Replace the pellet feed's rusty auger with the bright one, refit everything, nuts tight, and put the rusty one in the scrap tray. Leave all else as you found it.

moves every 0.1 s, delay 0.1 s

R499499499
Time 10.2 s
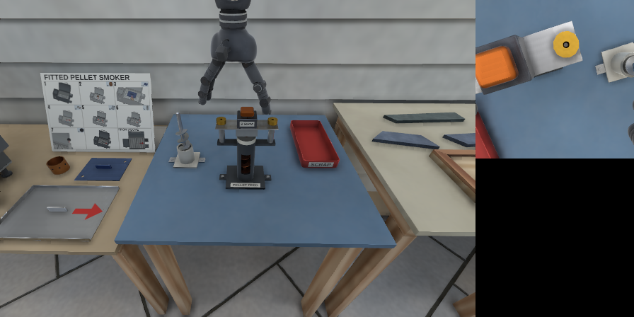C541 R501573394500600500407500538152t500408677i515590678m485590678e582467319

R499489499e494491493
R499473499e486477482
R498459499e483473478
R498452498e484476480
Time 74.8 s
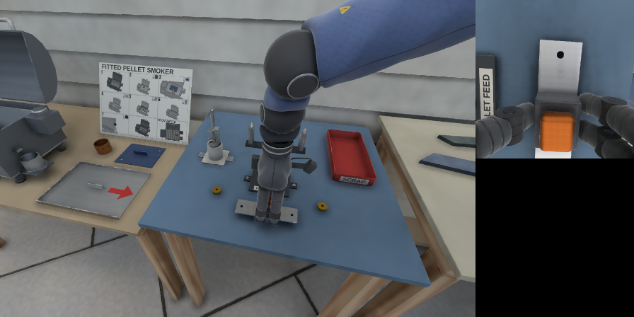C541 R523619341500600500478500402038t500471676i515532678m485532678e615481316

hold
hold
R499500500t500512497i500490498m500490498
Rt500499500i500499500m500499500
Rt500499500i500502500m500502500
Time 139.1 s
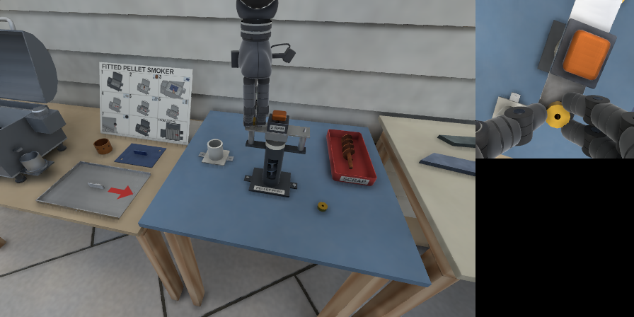C541 R512574377500600500504500400014t500481676i515516678m485518677e593456305

R500500499500547501500
R499500499500547500500e510515511
R499500499500548500500
R499499499500545500500
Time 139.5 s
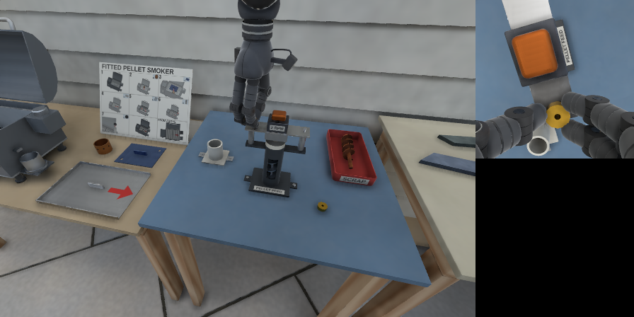C541 R513574376500600500440500420014t500481676i515516678m485518677e598462308

R499497499500529500500e504507506
R499495499
hold
hold
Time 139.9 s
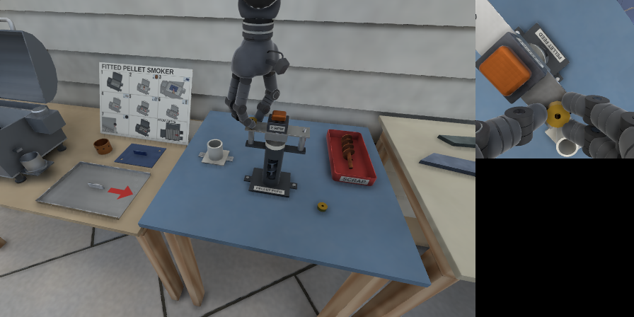C541 R513574376500600500416500445014t500481676i515516678m485518677e600465310

R498497500t500505498i500495498m500495498
R498498500t500499500i500499500m500499500
Rt500498500i500501500m500502500
Rt500498500i500503500m500503500
Rt500497500i500504500m500504500
Rt500496500i500507499m500505500
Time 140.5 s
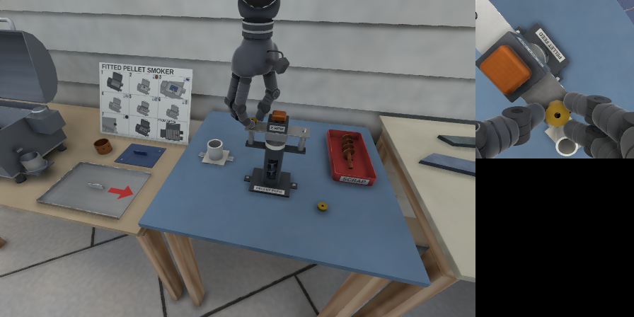C541 R513574376500600500416500445019t500478676i515519679m485521678e600465311

Ri500507499m500503500
Ri500504500
Rt500499500
R498500499
Ri500499500
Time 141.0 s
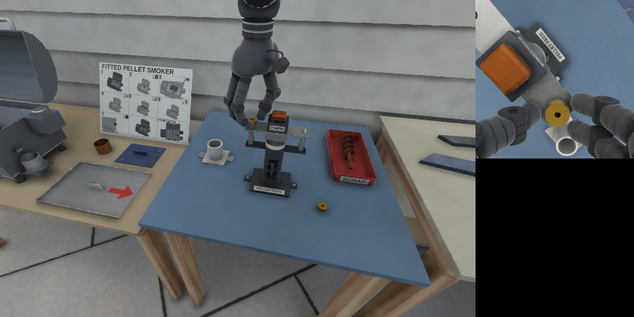C541 R513574376500600500416500445027t500475677i515525678m485524678e600465310

hold
R499499499
hold
R499489499500499500500t500494500i500506500m500506500
R499471499500496500500
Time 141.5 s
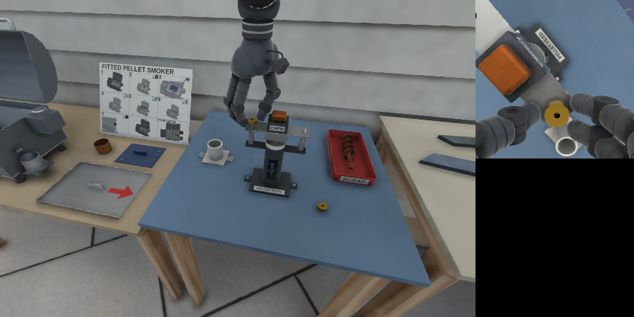C541 R513574376500600500417500445028t500474677i515525678m485524678e600465311

R505459495500491500500
R514461489500485499500e504477473
R528474482500480499500t500499500e517481469
R541492475500476500500m500501500e534489468
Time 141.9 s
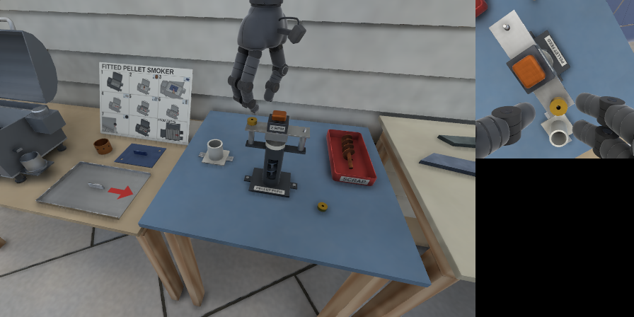C541 R516560374500600501424500435039t500469677i515530678m485530678e600457302

R550508470499473500500e545498469
R553518468499472500500e548503470
R550526469500472499500
R545533472500472499500
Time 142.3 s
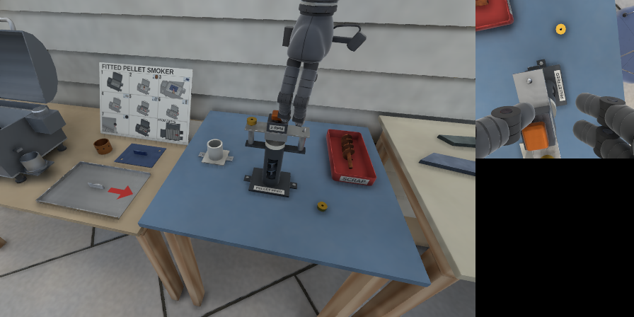C541 R538563361499600501459500409040t500468677i515531678m485531678e617455288

R538541476499472499500
R532549480499472499500e531519494
R526556484500472499500e525522502
R520559487500472500500e521525510
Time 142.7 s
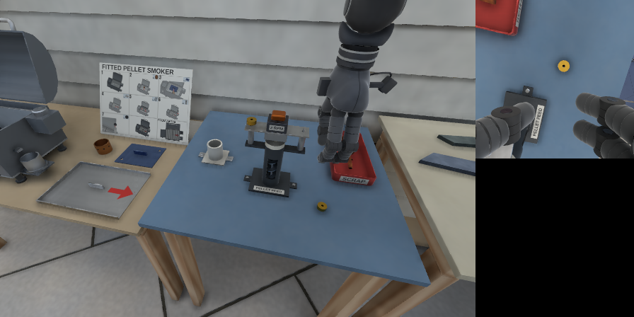C541 R554583351500600500499500400040t500468677i515531678m485531678e633461282

R513559491500473500500e516527517
R508558494500473500500e510528522
R504550496500477499500e506525522
R501535499500484500500e503519517
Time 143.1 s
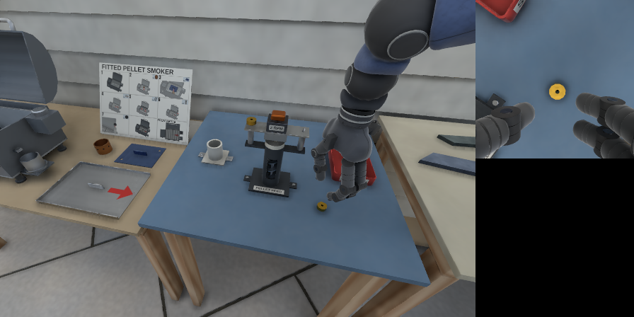C541 R560608348500600500538500408040t500468677i515531678m485531678e639472289

R499520499501491500500
R499507499501496500500
hold
hold
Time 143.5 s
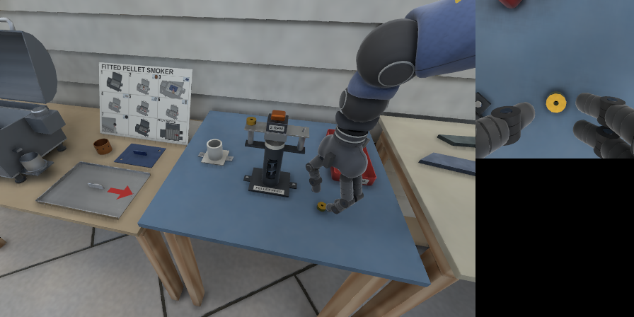C541 R560616347500600500549500413040t500468677i515531678m485531678e640477294

R499499500
hold
R499500500t500504500i500495500m500496500
R499507500t500505500
R498515499t500505500i500495500m500496500
R498519499499500499500t500505500i500494500m500496500
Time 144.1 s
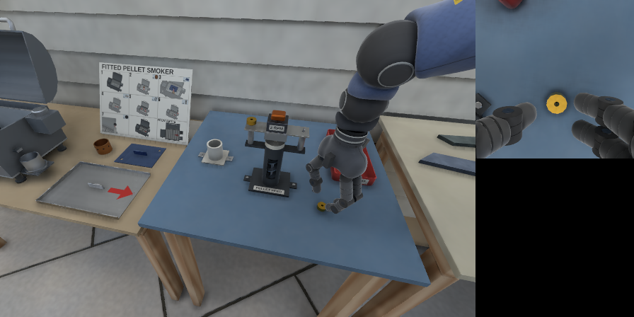C541 R560617348500600500549501413034t500471677i515528678m485528678e640478295

R499517500t500505500i500495500m500496500
R499512500t500505500i500495500m500496500
R499506499t500505500i500494500m500496500
Rt500505500i500495500m500496500
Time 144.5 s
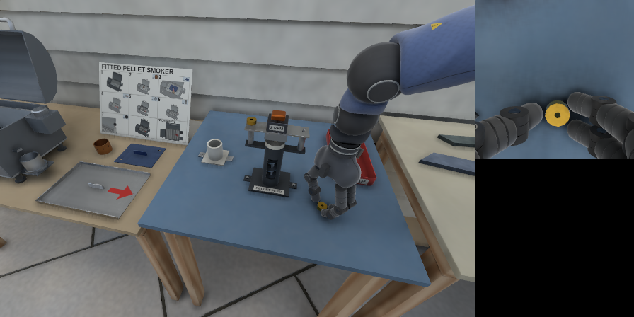C541 R560625347500600499549499413023t500477677i515522678m485524678e640482299

Rt500505500i500494500m500496500
R499501499500500500500t500501500i500499500m500496501
Rm500496500
Rt500504498i500496498m500499499
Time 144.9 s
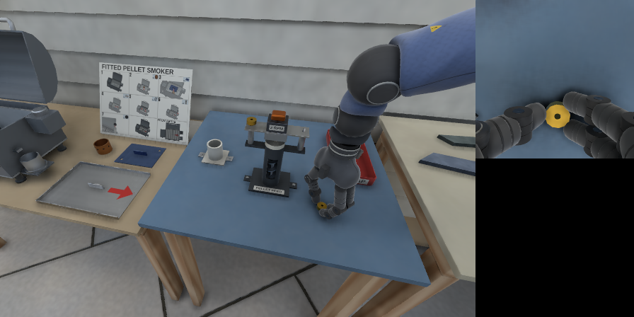C541 R560625348500600500549500413017t500480677i515518679m485520678e640483299

Rt500509497i500493498m500496498
Rt500513495i500490496m500493497
Ri500491497
Rm500492497
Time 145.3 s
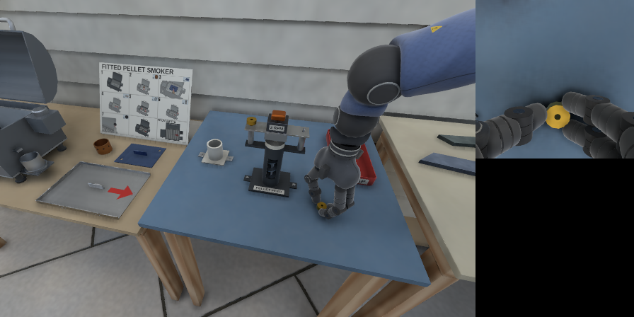C541 R560625348500600500549500413014t500481676i515516678m485519678e640483299

hold
R499497499
R499484499e500490491
R499466499e500480482
R499448499e500472473
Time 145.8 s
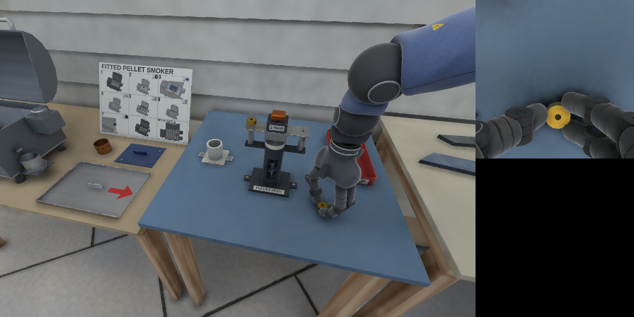C541 R560623347500600500549500413013t500482676i515516678m485519678e640481298

R498437499e499469467
R498431501e496468465
R496432503e493469469
R489436513e484472481
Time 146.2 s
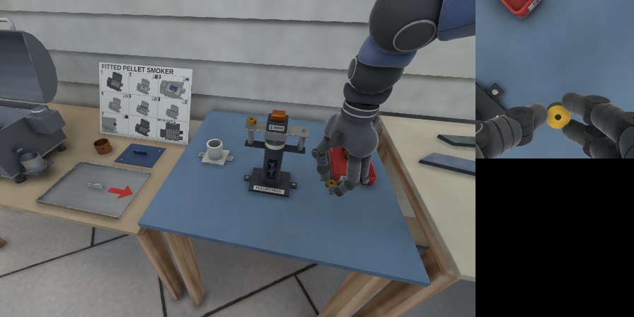C541 R560598347500600500549500413013t500482676i515516678m485519678e639468285

R481441523e474475494
R472450534e465479508
R468460539e461484517
R470476536e465492521
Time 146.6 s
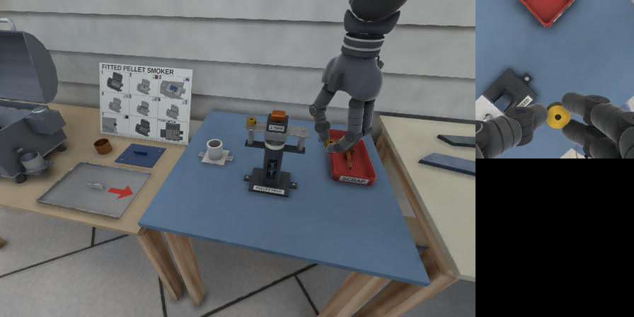C541 R553574357500600500549500413013t500482676i515516678m485519678e628457281

R477490529e474498521
R487504516
R494512506
R498510501
